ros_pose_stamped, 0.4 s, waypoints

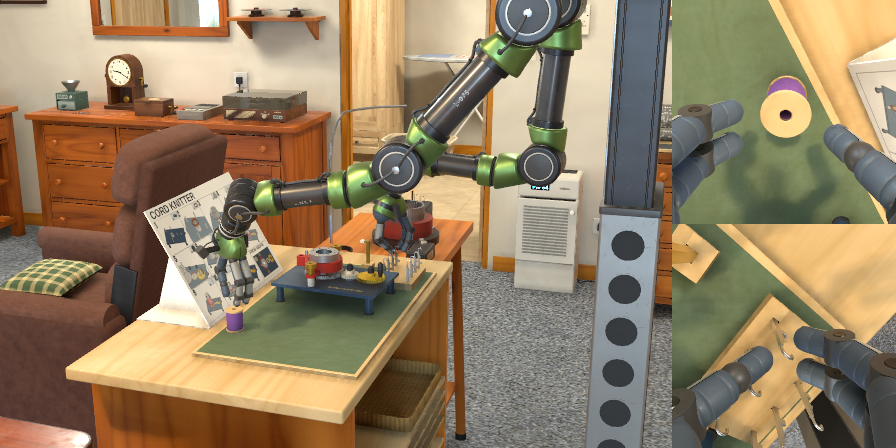R 461 -225 82, -13 -17 -98, -68 -71 21, 14, tips 0 -16 145, 12 15 147, -12 15 147. L 700 248 94, -3 2 -100, 82 -57 -3, 52, tips 0 35 146, 12 -34 147, -12 -34 147. Base. Camera -162 1936 795, 33 -90 -28, -94 -34 -1
right_pose: {position: {x: 0.4612, y: -0.2249, z: 0.0817}, orientation: {x: 0.923, y: -0.369, z: -0.032, w: 0.103}}
right_gripper: {position: 0.0137}
right_thumb: {thumb_x: 0.0000, thumb_y: -0.0159, thumb_z: 0.1451}
right_index: {index_x: 0.0115, index_y: 0.0148, index_z: 0.1468}
right_middle: {middle_x: -0.0115, middle_y: 0.0151, middle_z: 0.1466}
left_pose: {position: {x: 0.6997, y: 0.2484, z: 0.0940}, orientation: {x: -0.886, y: -0.463, z: 0.007, w: 0.014}}
left_gripper: {position: 0.0516}
left_thumb: {thumb_x: 0.0000, thumb_y: 0.0347, thumb_z: 0.1457}
left_index: {index_x: 0.0115, index_y: -0.0339, index_z: 0.1468}
left_middle: {middle_x: -0.0115, middle_y: -0.0340, middle_z: 0.1466}
base: {forward: 0.0000, left: 0.0000, turn_left: 0.000}

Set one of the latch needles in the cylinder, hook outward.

right_pose: {position: {x: 0.4618, y: -0.2266, z: 0.0651}, orientation: {x: 0.923, y: -0.369, z: -0.032, w: 0.103}}
right_gripper: {position: 0.0141}
right_thumb: {thumb_x: 0.0000, thumb_y: -0.0161, thumb_z: 0.1452}
right_index: {index_x: 0.0115, index_y: 0.0152, index_z: 0.1464}
right_middle: {middle_x: -0.0115, middle_y: 0.0153, middle_z: 0.1462}
left_pose: {position: {x: 0.6998, y: 0.2482, z: 0.0941}, orientation: {x: -0.886, y: -0.463, z: 0.007, w: 0.014}}
left_gripper: {position: 0.0520}
left_thumb: {thumb_x: 0.0000, thumb_y: 0.0350, thumb_z: 0.1457}
left_middle: {middle_x: -0.0115, middle_y: -0.0342, middle_z: 0.1465}
